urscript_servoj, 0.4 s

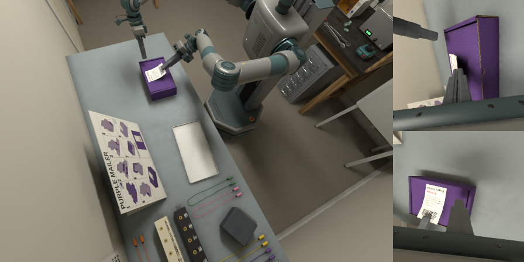R joints 102 25 -100 63 -62 79 34, 754 -126 129, -1 34 -94, 3 -94 -34, 0. L joints 102 10 -106 115 -138 91 23, 669 -31 116, 82 2 -57, -57 -2 -82, 0. Torso joints 591. Base. Camera 839 679 960, -23 -32 -92, -93 35 11
servoj([1.7794, 0.4353, -1.7374, 1.1012, -1.0881, 1.3860, 0.5985]) # right
rq_move(255) # right
servoj([1.7784, 0.1799, -1.8540, 2.0107, -2.4081, 1.5908, 0.3971]) # left
rq_move(255) # left
set_torso([0.591])
set_base([0.000, 0.000, 0.0000])

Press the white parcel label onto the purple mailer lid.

servoj([1.7556, 0.3079, -1.7409, 1.0889, -1.1089, 1.3167, 0.6981]) # right
servoj([1.7674, 0.1657, -1.8883, 2.0228, -2.4281, 1.5932, 0.4391]) # left
set_torso([0.588])
set_base([0.000, 0.000, -0.0003])
